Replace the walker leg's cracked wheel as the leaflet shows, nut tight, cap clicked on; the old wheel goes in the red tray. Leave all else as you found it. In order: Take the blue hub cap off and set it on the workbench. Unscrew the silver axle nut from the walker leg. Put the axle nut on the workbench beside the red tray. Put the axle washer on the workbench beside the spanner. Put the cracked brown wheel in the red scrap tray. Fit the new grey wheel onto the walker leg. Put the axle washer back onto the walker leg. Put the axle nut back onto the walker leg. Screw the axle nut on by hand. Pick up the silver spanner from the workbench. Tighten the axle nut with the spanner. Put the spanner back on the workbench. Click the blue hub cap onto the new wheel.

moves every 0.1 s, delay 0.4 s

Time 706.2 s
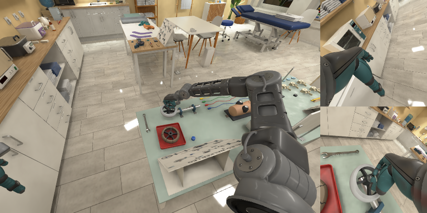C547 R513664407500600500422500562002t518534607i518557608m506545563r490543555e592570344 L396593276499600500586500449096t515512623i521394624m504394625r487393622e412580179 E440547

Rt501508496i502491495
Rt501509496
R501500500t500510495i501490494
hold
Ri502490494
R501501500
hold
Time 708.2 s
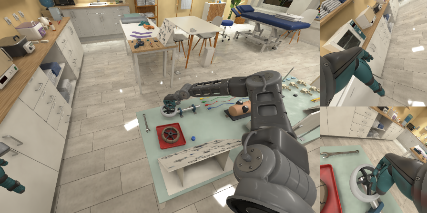C547 R513664407500600500422500562002t518534607i518557608m506545563r490543555e592570344 L396593276499600500586500449096t515512623i521394624m504394625r487393622e412580179 E440547

R501501499
R501502499
hold
R500503500
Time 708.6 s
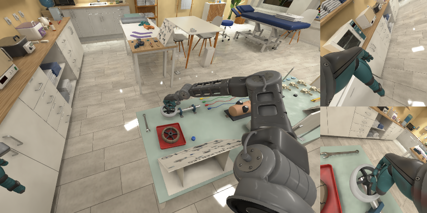C547 R513664407500600500422500562002t518534607i518557608m506545563r490543555e592570344 L396593276499600500586500449096t515512623i521394624m504394625r487393622e413580179 E440547

R500503499
R500501498
R500500499
R500501499
hold
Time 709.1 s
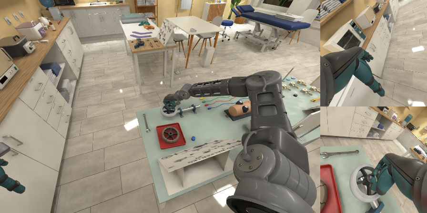C547 R513664407500600500422500562002t518534607i518557608m506545563r490543555e592570344 L396593276499600500586500449096t515512623i521394624m504394625r487393622e412580179 E440547

R500502499
R500503500
R499502499
R499501499
R499500499
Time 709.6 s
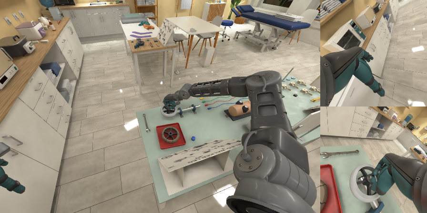C547 R513664407500600500422500562002t518534607i518557608m506545563r490543555e592570344 L396593276499600500586500449096t515512623i521394624m504394625r487393622e412580179 E440547

hold
R499501499
hold
R499502500
R499502499
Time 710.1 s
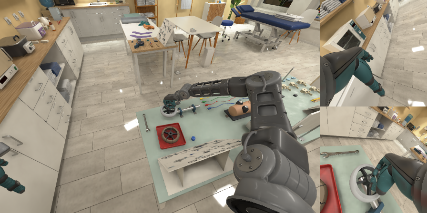C547 R513664407500600500422500562002t518534607i518557608m506545563r490543555e592570344 L396593276499600500586500449096t515512623i521394624m504394625r487393622e412580179 E440547

R498500500
hold
R499500500
hold
R500501500
hold
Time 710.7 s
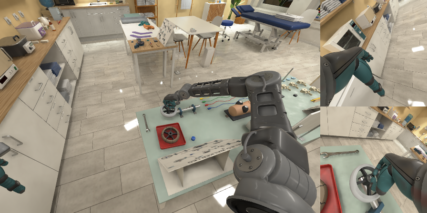C547 R513664407500600500422500562002t517534607i518557608m506545563r490543555e592571344 L396593276499600500586500449096t515512623i521394624m504394625r487393622e412580179 E440547

R499502500
R498501501
R499500501
R501500501
hold
R501500500
hold
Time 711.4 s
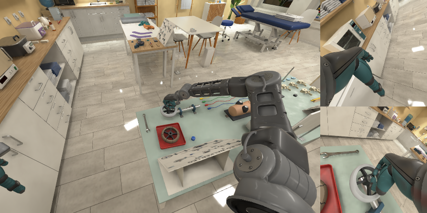C547 R513664408500600500422500562002t518533607i518557608m506545563r490543555e592571344 L396593276499600500586500449096t515512623i521394624m504394625r487393622e412580179 E440547

R501501501t500508496
R501502501t500505498i502493496
R500502500
Rt499506498
R500502499t499507497i501492495
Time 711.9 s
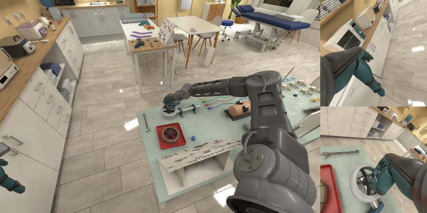C547 R513664408500600500422500562002t518533607i518557608m506545563r490543555e592570344 L396593276499600500586500449096t515512623i521394624m504394625r487393622e412580179 E440547

Rt499508497
Rt500509496i501490494
R500501499t500510496
R500499500
R501500500
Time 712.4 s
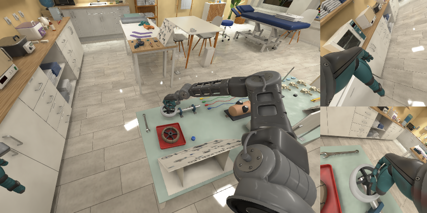C547 R513664408500600500422500562002t518533607i520557608m506545563r490543555e592570344 L396593276499600500586500449096t515512623i521394624m504394625r487393622e412580179 E440547

R501499501i501489493
R501498500
hold
R501500501
R501501501
R501502501
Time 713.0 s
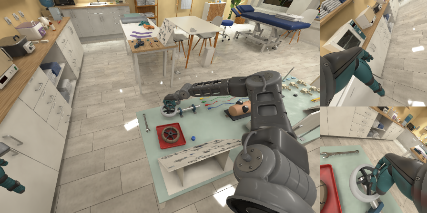C547 R513664408500600500422500562002t517534607i518557608m506545563r490543555e592570344 L396593276499600500586500449096t515512623i521394624m504394625r487393622e412580179 E440547

hold
R501503500
R502502500
R502500500
hold
R501501500
R501502499
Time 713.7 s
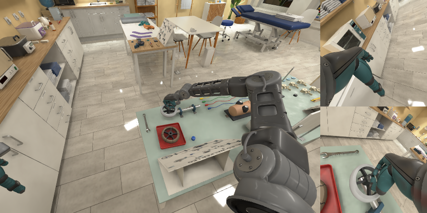C547 R513664408500600500422500562002t518534607i519557608m506545563r490543555e592570344 L396593276499600500586500449096t515512623i521394624m504394625r487393622e412580179 E440547

hold
hold
R502501499
R502501498
R501501498
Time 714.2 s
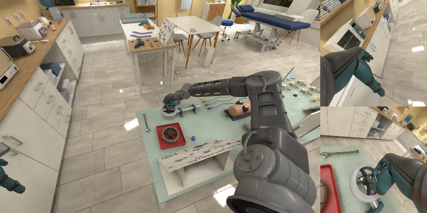C547 R513664408500600500422500562002t518534607i519557608m506545563r490543555e592570344 L396593276499600500586500449096t515512623i521394624m504394625r487393622e412580179 E440547

hold
R500502499
R500503499
hold
R501503498
R501501496
hold
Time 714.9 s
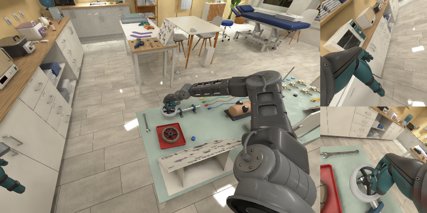C547 R513664408500600500422500562002t517534607i518557608m506545563r490543555e592570344 L396593276499600500586500449096t515512623i521394624m504394625r487393622e412580179 E440547

R501501498
R501502499
R500503499
hold
R501504499
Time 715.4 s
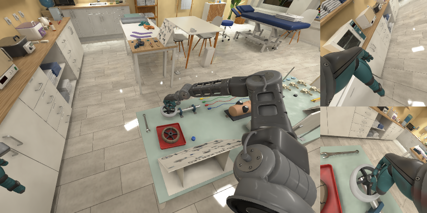C547 R513664407500600500422500562002t517535607i518557609m506545563r490543555e592570344 L396593276499600500586500449096t515512623i521394624m504394625r487393622e413580178 E440547

R501503499
R500501497
R500501496
R500500496
R499499497
